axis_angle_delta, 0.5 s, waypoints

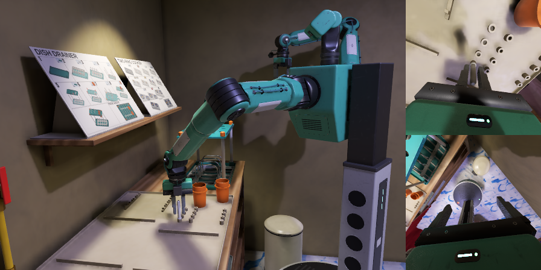R 399 -178 525, 0 0 -100, 0 -100 0, 110. L 321 629 51, -1 0 -100, -61 -79 0, 22. Base. Camera -530 1232 546, 74 -64 -19, -66 -75 -4

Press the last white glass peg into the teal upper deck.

right position: 0.0 0.0 0.0
left position: 0.0 0.0 -1.5; rotation: 0.59 -0.80 -0.01 0.3
base: 0.0 0.0 0.0
